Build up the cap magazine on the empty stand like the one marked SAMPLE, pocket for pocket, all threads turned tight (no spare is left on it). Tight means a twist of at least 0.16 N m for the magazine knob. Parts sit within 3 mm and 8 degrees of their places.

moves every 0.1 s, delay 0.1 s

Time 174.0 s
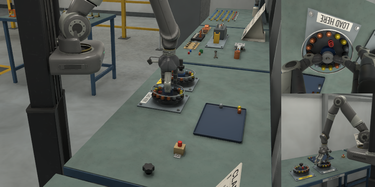C524 R535646599501600502515498599028t500472658i530595676m500523660r470595676e490489597

R500500500
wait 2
R500500500t500505498m500492497
Rt500501500m500499500
Rt500498500m500501500
Rt500497500m500502500
Rt500496500m500503500
Rt500493501i500509496m500508499r500509496
Rt500495500i500519490r500519490
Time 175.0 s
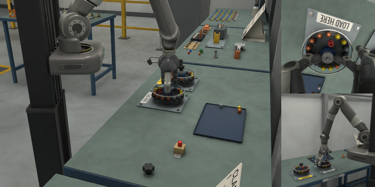C524 R535647599501600502515498599034t500469658i530595676m500526661r470595676e490489597

Rt500498500i500522486r500520488
Ri500518487m500501500r500516489
Ri500512491r500512491
R500495499i500507494r500508493
R500485499r500505496
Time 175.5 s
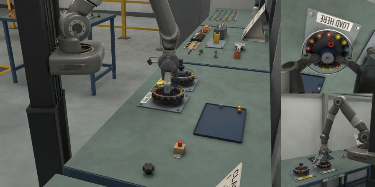C524 R535647599501600502515498599045t500465658i530621660m500533660r470620661e490489597

R500477490500501500500i500502498r500502498
R500476473500503500500r500504496
R501483458500504501500r500503497
R502494449500505501500r500504497e501497478
R502501447500506500500e507501478
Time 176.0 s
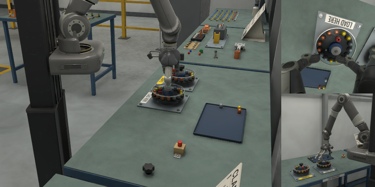C524 R535637588501600502518498598044t500465658i530624657m500532660r470622660e483483591

R502504447500505500500r500502498e509503476
R502504446500505500500e509505475
R501503446500506500500
R501503446500506500500
R502503446500505500500
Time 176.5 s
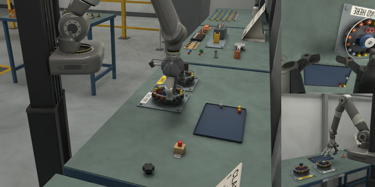C524 R536638558501600503529497596044t500465658i530624657m500532660r470625657e487485577

R502503446500505500500
R501503447499505500500
R502503447499505500500e508510477
R502503447500506500500e509512476
R502503446500506500500e508513475
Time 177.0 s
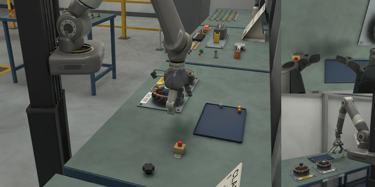C524 R536640528501600503538497592044t500465658i530624657m500532660r470625657e491490561

R501503446500505500500
R501504448499505500500
R501505451499505499500
R501510461500504499500
R501517474500503500500
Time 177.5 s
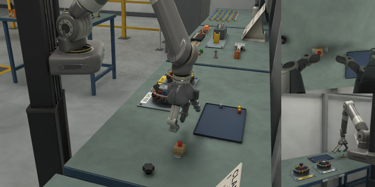C524 R537642499501600503547496588044t500465658i530624657m500532660r470625657e495498546

R501519488
R501515497
R500508500499500499500
hold
hold
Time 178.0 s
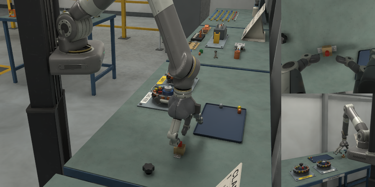C524 R537650491502600503550496587044t500465658i530624657m500532660r470625657e498505539

hold
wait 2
Rt500507500m500495500
hold
Rm500495500
Rt500504500m500496500
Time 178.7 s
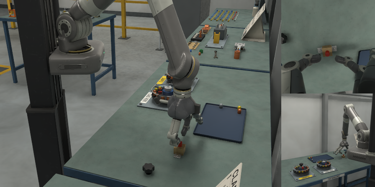C524 R537650491502600503550496587037t500469658i530624657m500529660r470625657e498505539

Rt500500499m500498499r500499501
Rt500504498i500495504m500492497r500495504
Rt500499500i500501500m500498500r500499500
Rt500504499i500497503m500493498r500497503
R500505500t500500501i500503498m500503502r500503497
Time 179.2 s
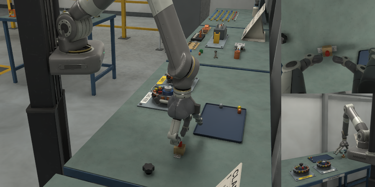C524 R537650491502600503550496587026t500473657i530622659m500522658r470621660e498505539

R500513500
R500516500m500504502
R500512499r500503497
R500507500r500503497e505505500
Rr500503497
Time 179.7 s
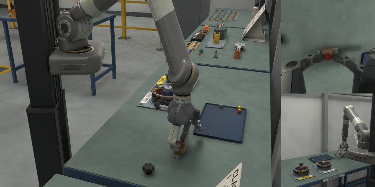C524 R537656491502600503550496587028t500473658i530625657m500524660r470620661e499508537

hold
Rr500503497
Rr500503497
Rt500509500m500492500r500507494
Rt500502499m500498499
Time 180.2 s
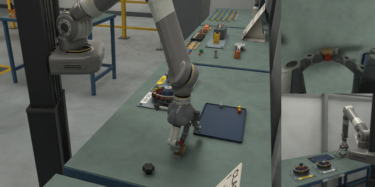C524 R537656491502600503550496587028t500473658i530625657m500524660r470617664e500509538

Rt500505497i500497502m500492496r500505496
Rt500503500i500500499m500495500r500504496
Rt500507501i500501499m500497501r500503497
Rt500502501m500497502
Rt500500499m500498499
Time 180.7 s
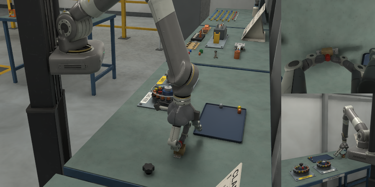C524 R537656491502600503550496587014t500480658i530624657m500517659r470621660e500509538

R500501500t500503497i500494505m500489495r500500499
Rt500509494i500493506m500483490r500497503
Rt500511494i500493506m500482489r500494505
R500494500t500512494i500492506m500482490r500493505
R500485500i500492506r500493505
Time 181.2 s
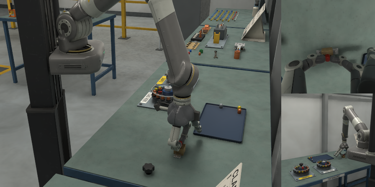C524 R537657491502600503550496587010t500481656i530619662m500514658r470617664e500509537

R499473504i500492506r500495504
R498463512i500492505r500494504
R497466525t500511495i500492505
R496480540t500510495i500492505m500483491
R495492550i500492504r500497501
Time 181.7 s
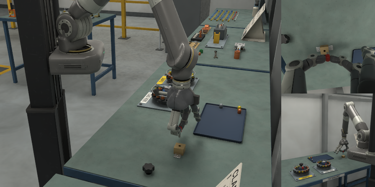C524 R536642497503600503550496587009t500481657i530606671m500514659r470607671e494498545

R494495553i500495503m500484491r500498501e494484532
R494495553i500497502r500497502
R494495553t500509496i500497501m500484492r500495502
R494495552i500499500m500485492r500497501
R494495552i500499500r500498501
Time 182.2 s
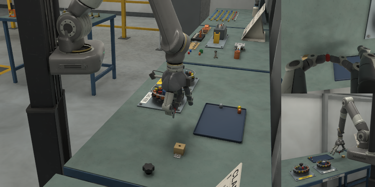C524 R533638526502600503550497587010t500481657i530598675m500514659r470602673e489488562

R494495552i500498501r500496502
R494495552i500497501
R495495552t500508496r500497501
R494495552500501500500e488493529
R494496552r500498500e488494529
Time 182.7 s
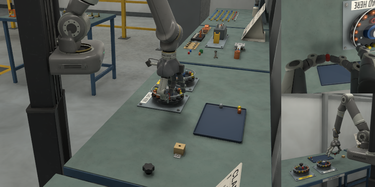C524 R531635555502600503550497587010t500481657i530595676m500514659r470596676e483482576

R494495552501500501500e487495525
R494495552
R494495552
R494496551
R495497547
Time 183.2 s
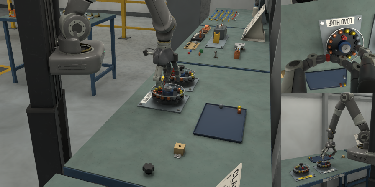C524 R527633584502600503551497586010t500481657i530595676m500514659r470594676e475479591

R497504537
R498514525
R498517513
R499513504
R499508500
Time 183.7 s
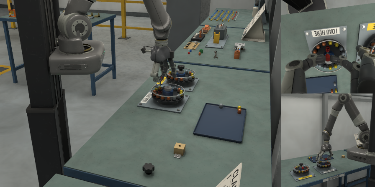C524 R526637602501600503551497586010t500481657i530595676m500514659r470594676e476481600

hold
R500500500
hold
hold
hold
R500502500
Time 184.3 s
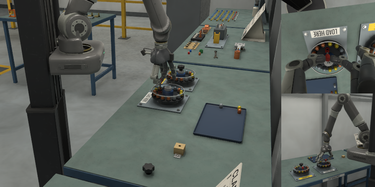C524 R526639602501600503550497586010t500481657i530595676m500514659r470594676e478482600

R500503500
R501503500
R500504500
R500505500500501499500
R500506500
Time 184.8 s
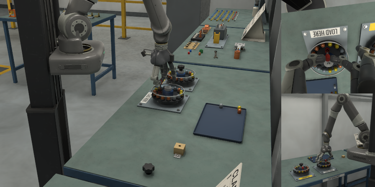C524 R526641602501600503550497586010t500481657i530595676m500514659r470594676e480483600

R500507500500500500500
R500507500
R500507500
R500507500
R500505500
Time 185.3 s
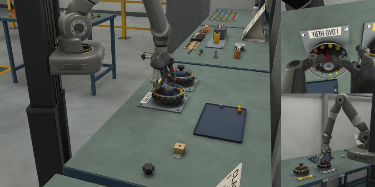C524 R526644603502600503551497586010t500481657i530595676m500514659r470594676e483485600

R500503500
R500502500
hold
R500501500
hold
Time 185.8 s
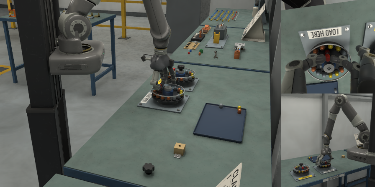C524 R526646603502600503551496586010t500481657i530595676m500514659r470594676e485487600

hold
Rt500506497m500489494
Rt500502499m500496498
Rt500499500m500501500
Rt500498500m500502500
Rt500497500m500503500
Rt500496500m500503500
Rt500487500i500514492m500513500r500514493
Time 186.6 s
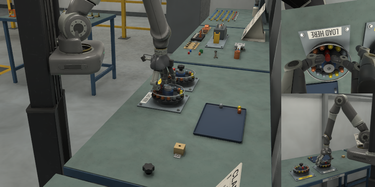C524 R526647603502600503551496586016t500478657i530595676m500517660r470594676e485487600

Rt500485502i500517491m500516500r500520489
Ri500517490
Ri500514490r500514490
R500498499t500497501i500513490r500511492
R500490499t500499500r500509493
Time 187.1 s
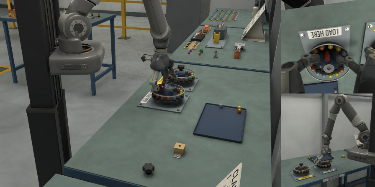C524 R526646603502600503551496586046t500464658i530616663m500533660r470617663e485487600

R499481496t500500499i500506495r500506496
R497476482500502500500
R496478466500504500500r500501499e482486485
R495489454500505500500
R494500449499506501500r500502498
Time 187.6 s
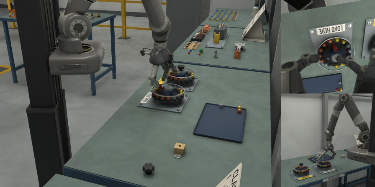C524 R524636592503600503554496584047t500464658i530624657m500534660r470623659e477480596

R495504447499506501500
R494505447500506500500
R493505447500506500500
R493504447499505500500
R494504447499506500500
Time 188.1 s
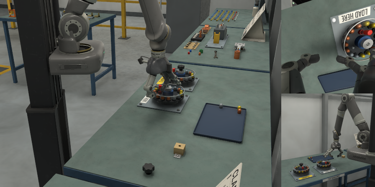C524 R520638562502600503563496577047t500464658i530624657m500534660r470623658e480480580

R494504447499506500500
R494504447499506500500e508507476
R494504447500506500500e507508476
R494504448500506500500e506508473
R493504447499506500500
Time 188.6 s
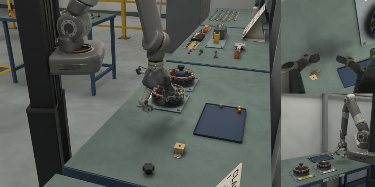C524 R517641533503600503572496570047t500464658i530624657m500534660r470623658e483483565

R493504447499505500500
R494505448499505500500
R494505448499506500500
R493504447500506500500
R493503447500506500500e504515474
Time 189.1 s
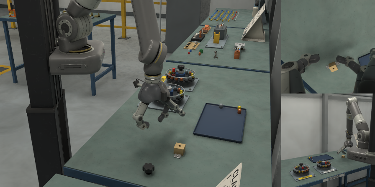C524 R513643503503600502579496561047t500464658i530624657m500534660r470623658e485489548

R494504447499506500500e505516476
R495504448499506500500e504517474
R494504448500506500500e502518473
R493505451500505499500e501519474
R494508456499505499500e501519476
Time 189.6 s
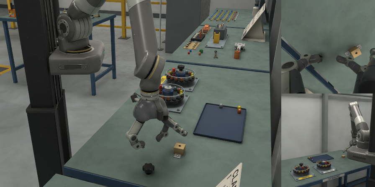C524 R509646474503600503585496552047t500464658i530624657m500534660r470623658e487499533

R496514469
R498520483499502500500
R500517493
R500511499
hold
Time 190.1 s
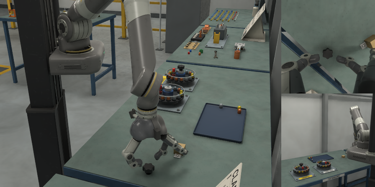C524 R507654461503600502588497548047t500464658i530624657m500534660r470623658e489509522

R500501500
R500500500
hold
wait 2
R500509500500499500500
R500517500500498500500
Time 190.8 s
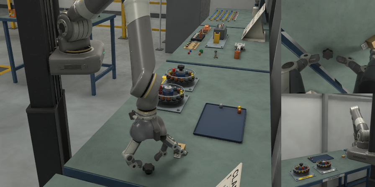C524 R507654461503600501588497548047t500464658i530624657m500534660r470623658e489509522

R501516500500498500500
R501510500
R499505500
R499501500
hold
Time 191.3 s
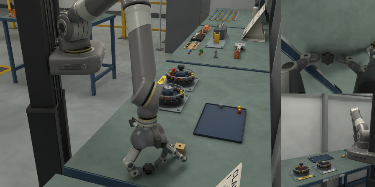C524 R507661461503600502586497550047t500464658i530624657m500534660r470623658e490514519

hold
Rt500508500m500492500r500502498
Rt500511500m500489500
Rt500511500m500488500
Rt500502499i500500501m500499499r500502498
Rt500504498i500496504m500493496r500499501
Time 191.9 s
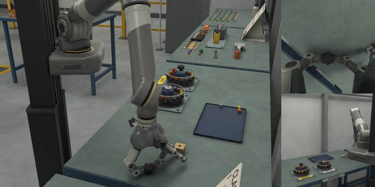C524 R507661461503600501586497550031t500472658i530624657m500526660r470623659e489514519

Rt500509495i500493506m500485491r500496503
Rt500511495i500493506m500481491r500492506
Rt500511495i500492506m500483492r500492506
R500494500t500512495i500492506m500481492r500492506
R500484501i500492506r500492505
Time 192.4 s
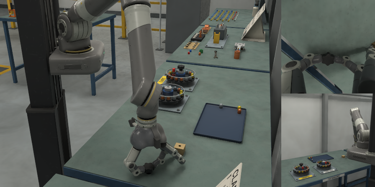C524 R507661461503600501586497550029t500473657i530617664m500524658r470615665e489514519

R501473507500498500500i500492505r500492505
R503465518500495500500i500492505r500492505
R506467531500493500500i500493504r500492505
R509478544501490501500i500493504e498474531
R510489551501487501500e501479530
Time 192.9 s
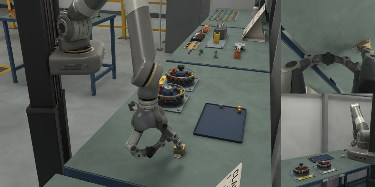C524 R509647469504600501583496556028t500473657i530605672m500524659r470603673e486501528

R510493552500487501500i500495502r500499500e499482528
R510494552500487500500e497483527
R510494553501487500500i500497501r500499500
R510494553501487501500i500497501r500497501
R510494553501487501500
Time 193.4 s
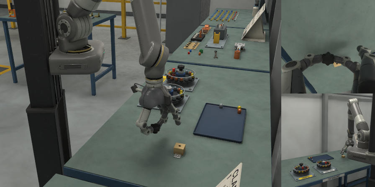C524 R515642498503600502566497575028t500473657i530597675m500524659r470599675e485491544

R510494552501487500500r500497501
R510494552500487500500
R510494552500487500500
R510494553501487500500e497492528
R510494553501488500500e497493528
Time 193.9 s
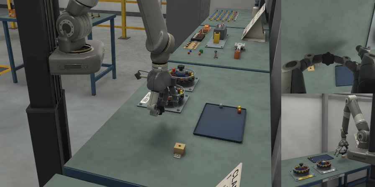C524 R521639527502600502545497589028t500473657i530595676m500524659r470595676e482484559

R510494553501488500500
R509494552501487500500
R509494552500487501500
R510494552500487500500
R511494553501487500500
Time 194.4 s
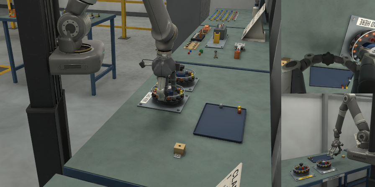C524 R526635557501600503522497598028t500473657i530595676m500524659r470595676e480480574

R510494552501487500500
R510494552500487500500
R509495551500487500500
R509496548501488500500e500502520
R508503539501490500500
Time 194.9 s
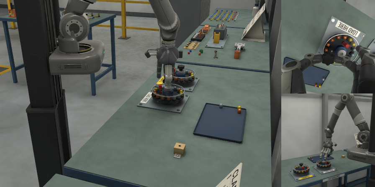C524 R532632586500600503497497600028t500473657i530595676m500524659r470595676e478480586

R505513526501494500500
R503517514501497500500
R501514504
R500508500
hold
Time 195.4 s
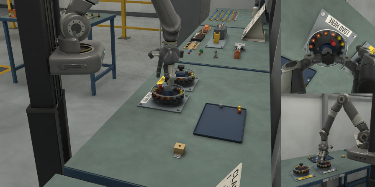C524 R535638599499600503486497599028t500473657i530595676m500524659r470595676e484484592

hold
hold
hold
hold
R500502499
R500504499
